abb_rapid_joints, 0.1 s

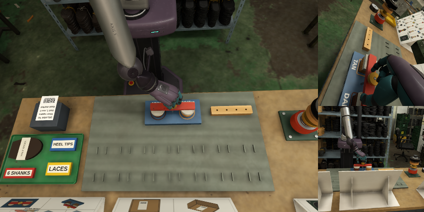R joints 8 36 14 120 -114 -29 48, 424 138 964, -1 0 -100, 26 97 0, 38, tips 15 13 124, 15 88 125, 7 44 74, -10 40 66, -21 39 60. Torso joints 788. Base. Camera 735 142 1634, -39 -6 -92, 0 100 -7
MoveAbsJ [8.5,36.0,14.3,119.9,-114.3,-29.5,47.8], vmax, fine, tool0;
g_MoveTo 37.6;
Set_thumb [15.4,13.1,124.3];
Set_index [14.5,87.9,125.4];
Set_middle [6.6,43.5,74.0];
Set_ring [-9.7,40.1,66.1];
Set_little [-21.0,39.4,59.6];
Set_torso [787.9];
Set_base [0.0,0.0,0.0];

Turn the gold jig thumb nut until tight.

MoveAbsJ [7.7,36.3,14.2,118.9,-114.5,-29.3,48.8], vmax, fine, tool0;
g_MoveTo 34.6;
Set_thumb [15.8,13.3,124.3];
Set_index [15.5,80.9,125.4];
Set_middle [6.6,43.5,73.7];
Set_ring [-9.8,40.1,65.7];
Set_little [-20.7,39.5,59.7];
Set_base [-0.1,0.0,0.0];
